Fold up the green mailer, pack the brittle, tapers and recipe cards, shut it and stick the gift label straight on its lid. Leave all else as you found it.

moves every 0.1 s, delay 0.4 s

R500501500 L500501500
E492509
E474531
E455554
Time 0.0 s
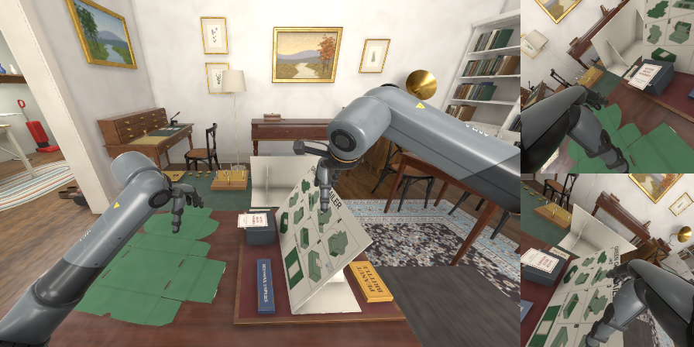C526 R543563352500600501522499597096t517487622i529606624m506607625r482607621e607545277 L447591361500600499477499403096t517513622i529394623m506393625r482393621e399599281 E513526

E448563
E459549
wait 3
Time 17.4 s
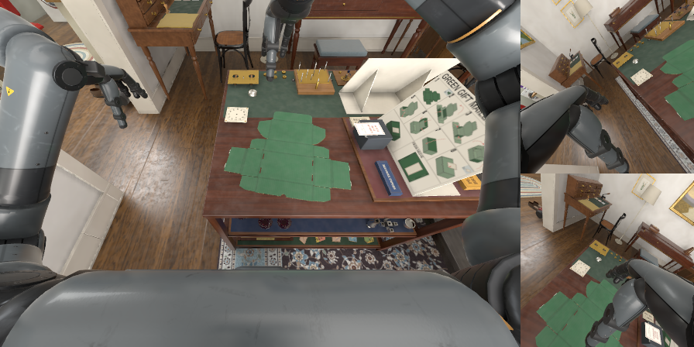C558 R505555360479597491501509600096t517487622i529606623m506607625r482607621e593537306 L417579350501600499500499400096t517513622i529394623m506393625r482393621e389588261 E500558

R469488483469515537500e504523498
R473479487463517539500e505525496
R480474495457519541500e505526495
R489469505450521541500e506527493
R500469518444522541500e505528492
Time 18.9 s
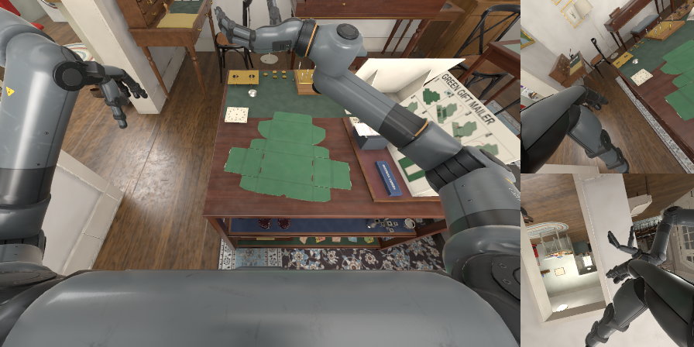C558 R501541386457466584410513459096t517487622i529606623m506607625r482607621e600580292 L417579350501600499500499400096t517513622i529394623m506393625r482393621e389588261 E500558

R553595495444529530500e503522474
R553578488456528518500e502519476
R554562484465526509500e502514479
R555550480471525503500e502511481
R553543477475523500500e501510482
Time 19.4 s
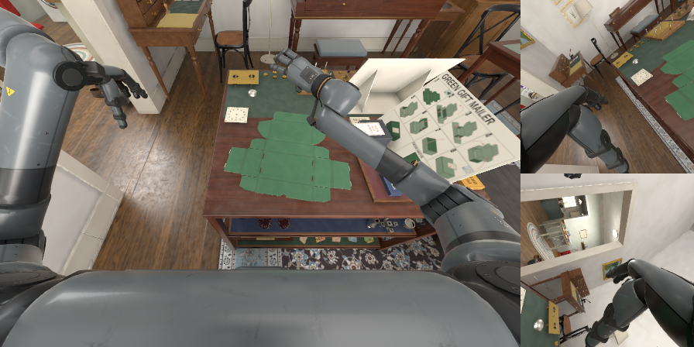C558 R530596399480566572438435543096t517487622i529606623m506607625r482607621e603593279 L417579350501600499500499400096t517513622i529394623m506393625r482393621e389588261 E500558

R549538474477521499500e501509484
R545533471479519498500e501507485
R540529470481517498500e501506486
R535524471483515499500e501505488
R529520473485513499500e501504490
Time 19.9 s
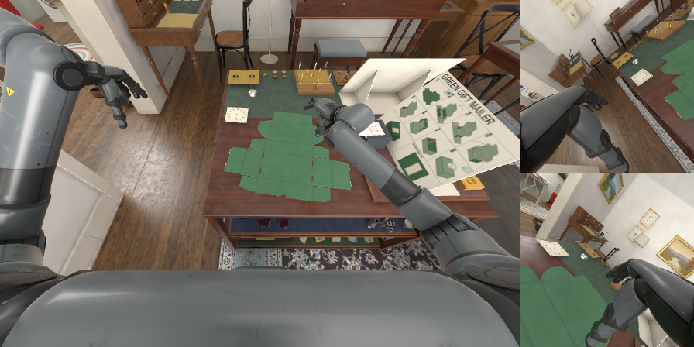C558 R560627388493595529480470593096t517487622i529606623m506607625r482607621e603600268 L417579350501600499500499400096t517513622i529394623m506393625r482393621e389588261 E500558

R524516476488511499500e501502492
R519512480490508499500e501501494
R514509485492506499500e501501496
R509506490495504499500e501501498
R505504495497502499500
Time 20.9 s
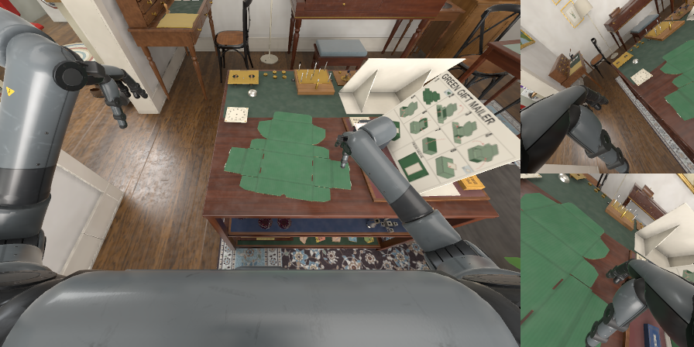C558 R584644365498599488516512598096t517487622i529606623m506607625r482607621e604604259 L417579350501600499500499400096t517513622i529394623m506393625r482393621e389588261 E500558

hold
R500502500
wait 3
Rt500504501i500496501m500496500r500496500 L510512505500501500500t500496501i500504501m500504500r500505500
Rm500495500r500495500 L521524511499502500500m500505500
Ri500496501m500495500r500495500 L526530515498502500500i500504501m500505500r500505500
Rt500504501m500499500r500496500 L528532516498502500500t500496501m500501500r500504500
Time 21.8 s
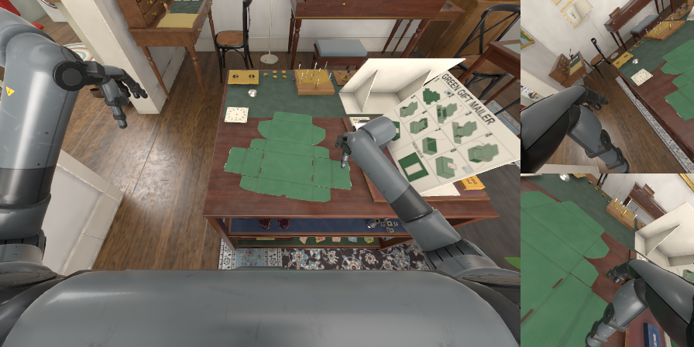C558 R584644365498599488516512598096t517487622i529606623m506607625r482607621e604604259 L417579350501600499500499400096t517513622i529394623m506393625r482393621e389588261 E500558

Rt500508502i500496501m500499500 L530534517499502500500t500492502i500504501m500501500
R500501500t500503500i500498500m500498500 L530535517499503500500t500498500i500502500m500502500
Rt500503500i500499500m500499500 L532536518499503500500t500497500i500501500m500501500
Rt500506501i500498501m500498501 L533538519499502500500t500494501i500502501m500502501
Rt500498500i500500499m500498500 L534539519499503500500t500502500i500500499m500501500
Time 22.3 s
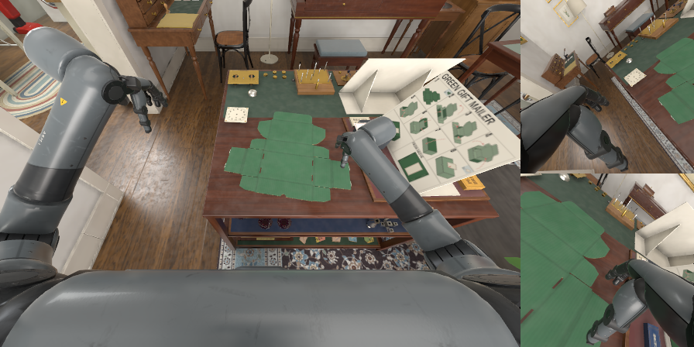C558 R584644365498599488516512598093t517492623i529601625m506602625r483601621e604604259 L428590356500600496498496400094t517508623i529399625m506398625r483399621e392590264 E500558

Ri500500499 L534539519499503500500i500500499
Ri500501499 L533538519499503500500i500499499
L533538519499503500500
L533537519499502500500
L532536518499502499500
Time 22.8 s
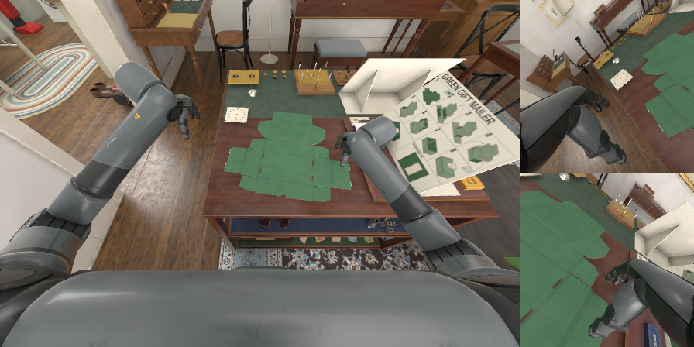C558 R584644365498599488516512598085t517497624i528598625m506599625r483600621e604604259 L448612367499600493492493401085t517503624i528402625m506400625r483401621e403596274 E500558

L530535517499503499500
L528533516499502500500
L526530515499502500500
L522526513
L513516508500501500500
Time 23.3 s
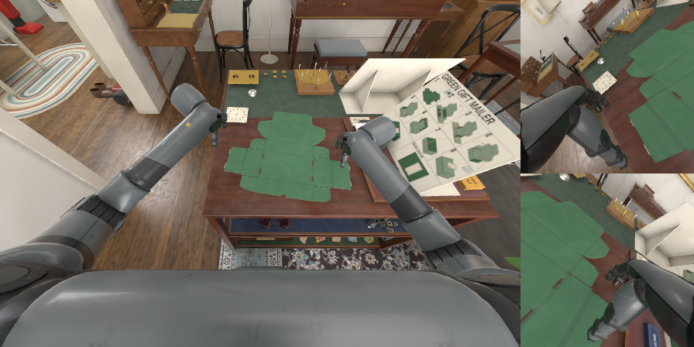C558 R584644365498599488516512598088t517495624i528599625m506599625r483600621e604604259 L465632377499599490487490401089t517506624i528401625m506400625r483401621e416599283 E500558

hold
hold
hold
hold
hold
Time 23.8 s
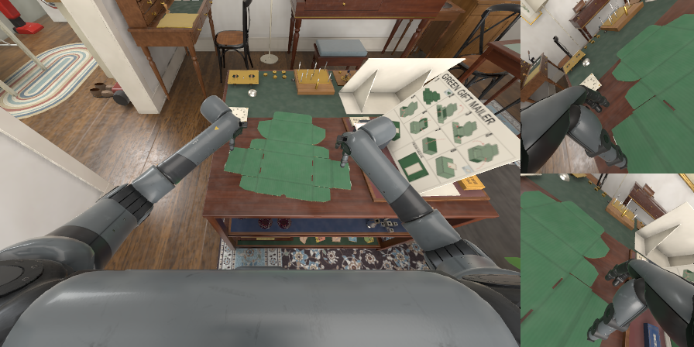C558 R584644365498599488516512598088t517495624i528599625m506599625r483600621e603604259 L476644383497599488483487402089t517506624i528401625m506400625r483401621e425600288 E500558

L500502500
L500502500
hold
hold
R502514502 L503515500
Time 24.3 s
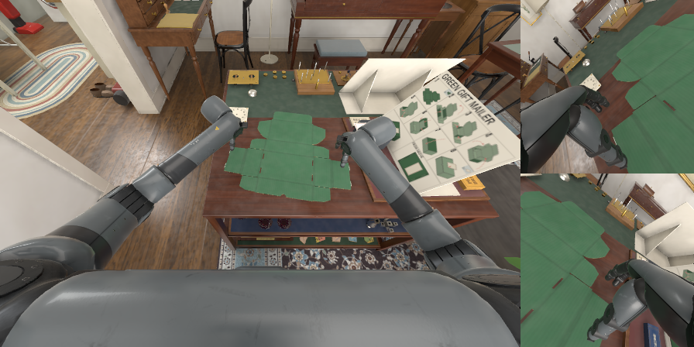C558 R584644365498599488516512598088t517495624i528599625m506599625r483600621e604604259 L476644383498599488483488402089t517506624i528401625m506400625r483401621e425600288 E500558

R505527503 L506530500
R506533504 L507536500
R506531504 L506533501
R503522502501501500500 L503524500
R501512500 L500514499
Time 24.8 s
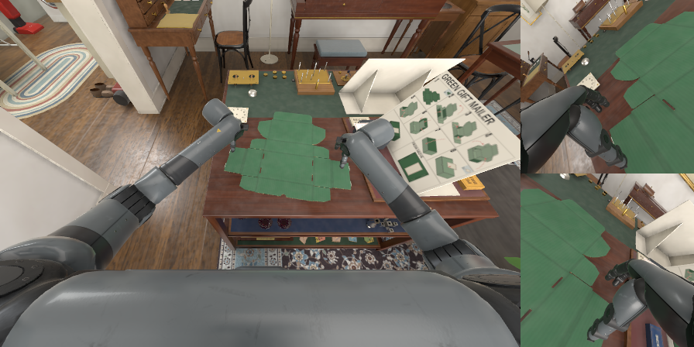C558 R585650366498599488516512598088t517495624i528599625m506599625r483600621e603605260 L478650383498599488483488402089t517506624i528401625m506400625r483401621e427601288 E500558

R500508499 L500508499
R498508499 L500507499
R493506495 L499505495
R487504491m500501500 L498505489
R487504490499499500500 L495504488m500502501
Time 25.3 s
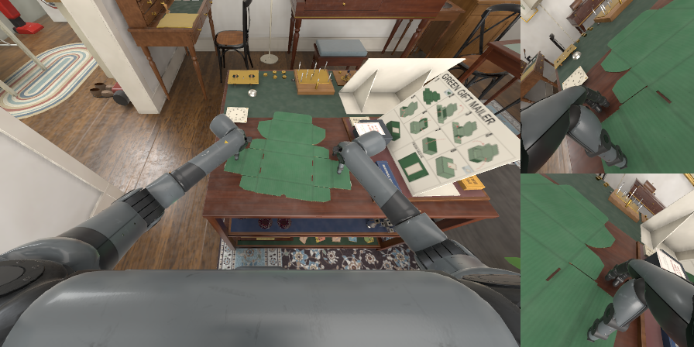C558 R587660367498599488517512598088t517495624i528599625m506599625r483600621e600606260 L479661383498599488483488402089t517506624i528401625m506400625r483401621e431603287 E500558

R490504492m500499501 L493504489499499500500m500503501
R491504492499498501500 L491504488m500504501
R489504490m500498501 L490504485498498500500
R487504487498498501500m500497501 L488504483498498500500m500504500e484502487
R485504486498497500500m500496501 L486504481498498500500m500504501
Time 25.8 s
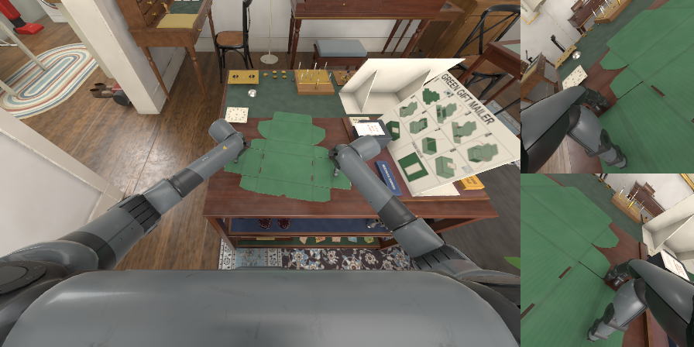C558 R582660364499599489517511598089t517494624i528599625m506601624r483600621e599608257 L478662379498599490484489402090t517506624i528401625m506398624r483401621e428605283 E500558

R483504485498497500500 L485504479498497500500
R482504484498497501500m500496501 L484504477m500503501
R482504483498496501500 L484505475499498500500m500503500
R482504483498496501500 L483505475499497500500
R482504483498497501500m500497501 L482504474498497501500
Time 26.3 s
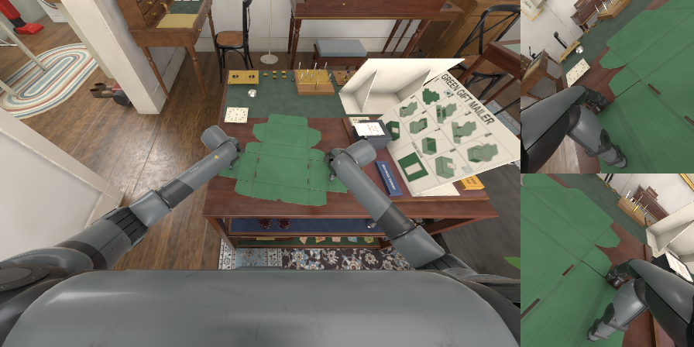C558 R577660358499599490513510599089t517494624i528599625m506601625r483600621e599609253 L472662371499599489487489401089t517506624i528401624m506401625r483401621e422607277 E500558

R481504483499497501500m500497500 L482504474498497501500
R481504483498496500500i500499501m500497500 L483504475498497500500
R482504484498496500500 L483504475498497500500
R484504485 L484504475498497500500
R484504485499497501500 L485504476498497500500m500501501e485495480
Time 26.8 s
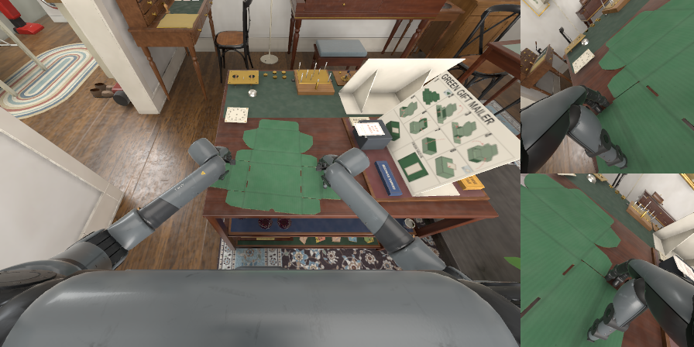C558 R567660349499599490507510599088t517494624i528599625m506599625r483600621e598611245 L463662357499599490492490401089t517506624i528401624m506402624r483401621e411609261 E500558

R486504487498497501500i500497500m500501500 L485504478
R488503489498497500500 L486504480498498500500
R490503491 L487504482498498500500
R493503493 L489504484498498501500
R499502499 L491504486
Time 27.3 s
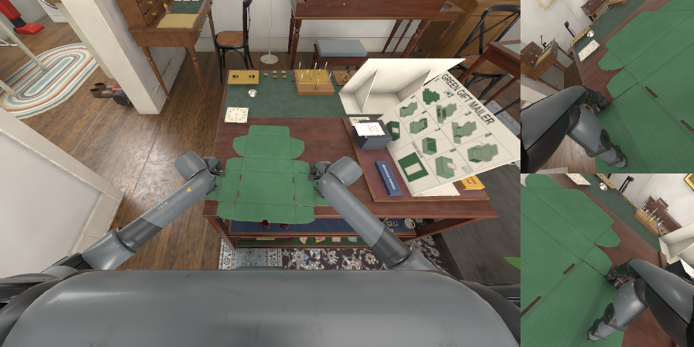C558 R559661342500599490502510599088t517494624i528600625m506597625r483600621e598612242 L456662345500599489497489401089t517506624i528401624m506401624r483401621e406609251 E500558

R504499504m500501500 L492504490498498500500
R507486507499499500500m500501500 L495503497
R506475507i500501500e511493509 L498500503
R503481504 L499487506m500502500
L500475506
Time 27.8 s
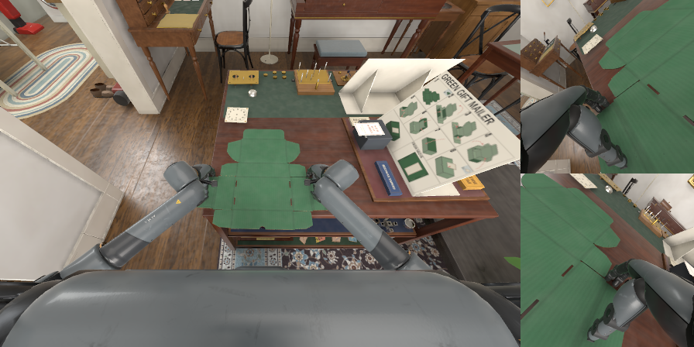C558 R557660340500599488500512599087t517494624i528598625m506598625r483600621e597612240 L450662337500599489500489401089t517506624i528401624m506401625r483401621e401606242 E500558

R501500499 L501480504m500499500
Lm500498500
hold
hold
hold
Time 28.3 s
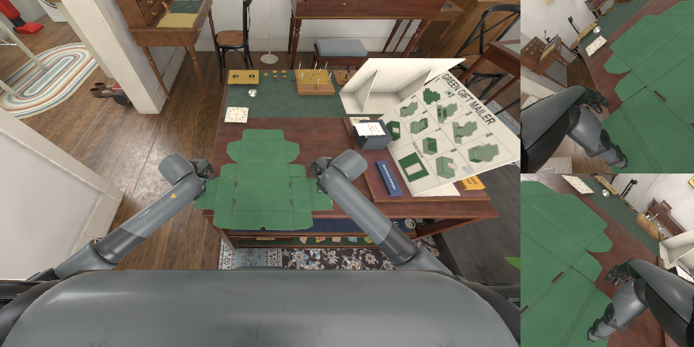C558 R558652341500599488500512599088t517494624i528599625m506599625r483600621e600610242 L449655339500599488500488401088t517506624i528401625m506403625r483401621e400605243 E500558

hold
R499502501
hold
L499501500
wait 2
R492500503500493501500t500502500i500498500m500497500r500497500 L506498489504503499500t500498500i500504500m500502500r500503500
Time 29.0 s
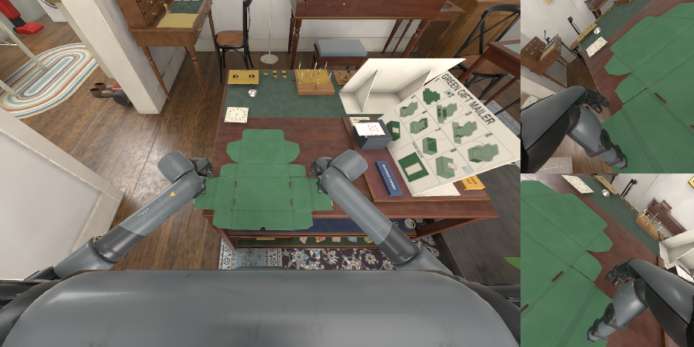C558 R558653341500599488500512599088t517494624i528599625m506599625r483600621e600610243 L449654339500599488501488401089t517506624i528401625m506401625r483401621e400605244 E500558

R485498506501485501500t500504500i500495500m500495500r500495500 L512495479507505498500t500492500i499509500m500508500r501508500
R484497507501482501500t500504500m500495500 L514494474508506497500t500489500i499512500m500511500r501512500
R484498507501481501500t500504500i500496500m500495500r500495500 L514494475508506497500t500490500i499512500m500511500r501512500
R483499508501481502500t500504500i500497500 L515495476508506498500t500490500i499512500m500512500r501512500
R483498508501482502500t500502500i500499500m500499500r500497500 L515495476507506498500t500490500i499512500m500512500r501512500
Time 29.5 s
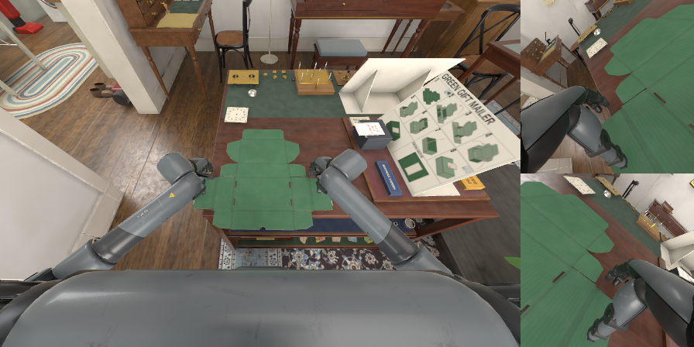C558 R556653342500599488492512599085t517496624i528597625m506598625r483598621e601609245 L451653336501600491498491400086t517505624i528403625m506402625r483403621e399604238 E500558

R484498508501482502500t500508500i500495500m500497500 L515496476507506497500t500491500i499512500m500512500r501512500e497491474
R484498508502482502500t499500500i500500499m500499500 L516497476508506497500t500491500i500505500m500506500r500505500e498491474
R483498508502482502500t500505500i500497500m500498500 L517498476508506497500t500491500i500505500m500506500r500505500e502493473
R484499507501482501500t500497500i500502500m500501500 L517500477508506497500t500499499m500502499r500503500
R484499508501483501500 L518501478507506497500t500491498i499509499m500506499
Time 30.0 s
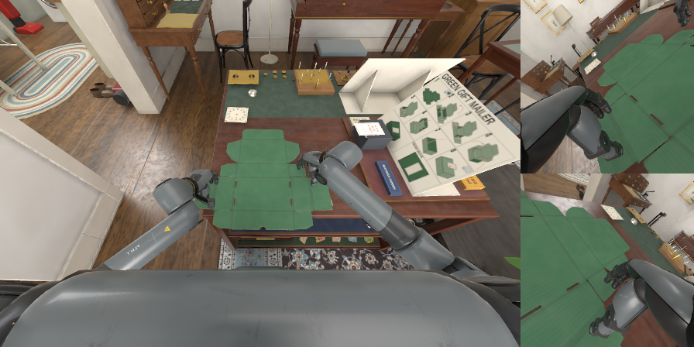C558 R547651347502600490458510590074t517501624i528592625m506592625r483592621e603606254 L459649323505600506486507401050t517489624i526423625m506421625r485422621e397601223 E500558

R484500508501483502500 L519502478507506497500t500497500i500501500m500502500
R483500508501482502500 L519502479508506497500t500493499i500503499m500502499
R483500508501482501500 L519503478508506497500t500501500i500497500m500499500
R483501507501482501500 L519504479508506497500t500501500
R484502508501482502500 L519505480508506497500i500497501
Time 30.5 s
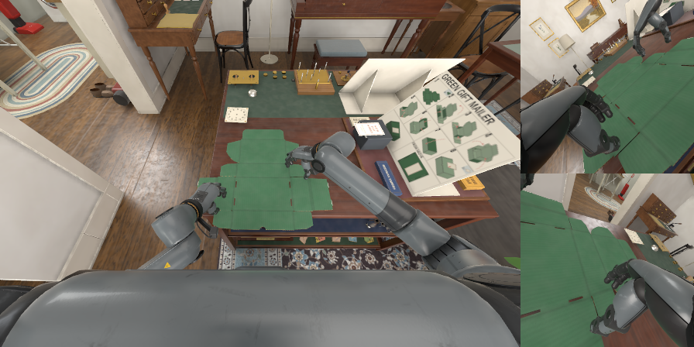C558 R538650351503600494429506571072t517503624i528591625m506591625r483592621e603602264 L469648311512597520476523406031t517478623i525432624m506430624r485429621e401599208 E500558

R484505508501482502500 L519507480508506497500
R485507508501482501500 L519508480508506497500
R486508507501482501500 L519510481507506497500
R486509507501482501500 L519512482507506497500
R486511507501482502500 L517517485508506497500
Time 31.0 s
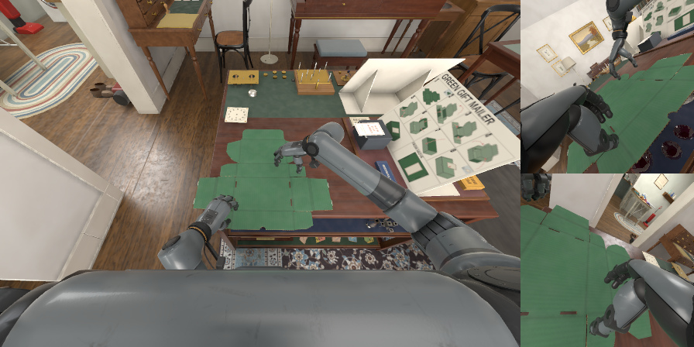C558 R528650355502600496409504542073t517502624i528591625m506591625r483592621e598599276 L480649300519592534467538414032t517477623i526430625m506429624r485429621e414597191 E500558

R488513506501482502500 L515522489508506497500
R488513507501482501500 L512526494508507497500
R489513507501483501500 L508528499507506497500
R492512504501490501500 L505529502507506497500e510514512
R497512501501497500500 L504527504507506497500e500516515
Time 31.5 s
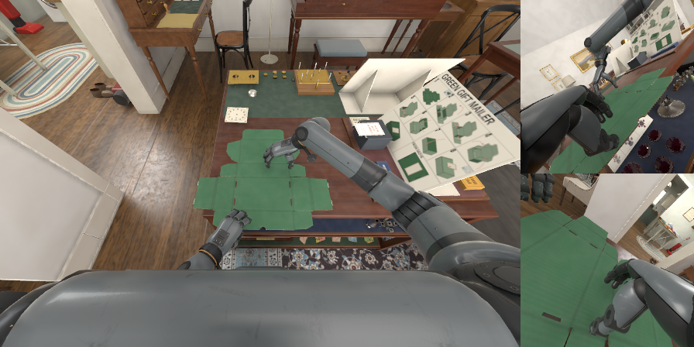C558 R521654359501600498401501512073t517502624i528591625m506591625r483592621e591598285 L489654292527586543461551423032t517477623i526429625m506429624r485429621e435594178 E500558

R500512500 L502517508505503499500e491514514
R501511500 L501507513e485511512
R501509500t500499500i500499500 L500505517m500500501e484510512
Rt500504500i500497500m500499500 L499505518498500500500m500500502
Rt500506500i500496500m500498500 L499506512
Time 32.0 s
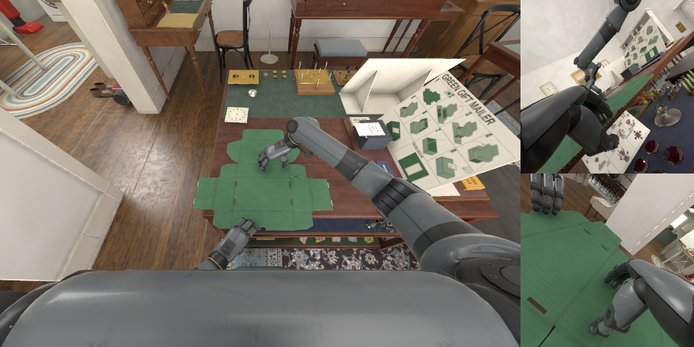C558 R517661361500600500401500488073t517502624i528591625m506591624r483592621e581597291 L495668292538576553456565438032t517477623i526429625m506429624r485429621e446601184 E500558

Lm500501502
Ri500498501m500499501
R502509500t500505501m500500501 Lm500502502
Rt500503500i500500501 L500507504
Rt500502500i500501499 L500502508
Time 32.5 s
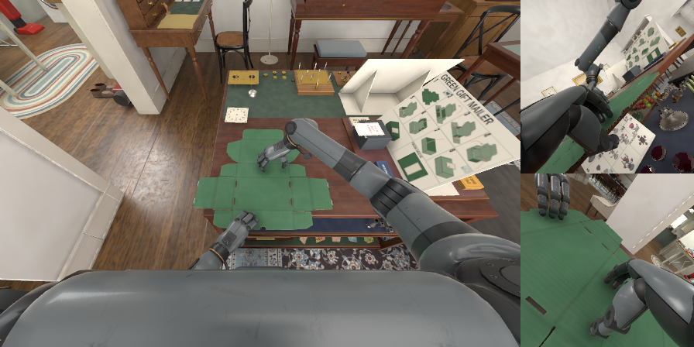C558 R516662362500600501401500489073t517501624i528590625m506590624r483592621e581597292 L495667299538575554456566439032t517478623i526429625m506428624r485429621e442605189 E500558

Ri500500499 L500495512
Rt500503500 L500483510
L501471505
Rt500503500 L501463504499501500500m500500499
R502509500t500502500i500501500 L501459508499503500500m500499499
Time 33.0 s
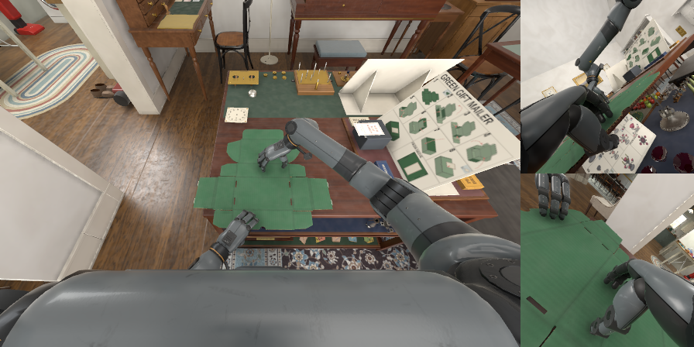C558 R516661362499600501401499489072t517502623i527590625m506591624r483592621e581597292 L495666300537576554456565439032t517478623i526429625m506429625r485429621e440606190 E500558

L501456514498504502500t499498500
L502456520496504503500
L502457525494504504500
Rt500501500 L502460529494504505500
L502464533494504505500t500497501
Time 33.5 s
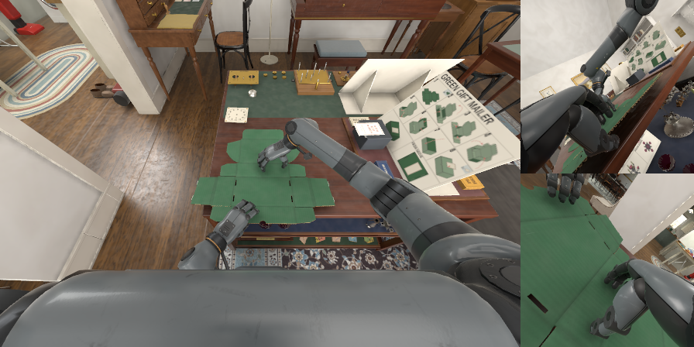C558 R516661362499600501401499488072t517502623i527590624m506591624r483592621e581597292 L495648304538577551453564438033t517479623i526429625m506430625r485429621e422603193 E500558

L502468536494504505500
L502472538494504506500t500496500
Rm500501501 L502475540495504506500
L503479542495504505500
L503483542495503504500t500497499
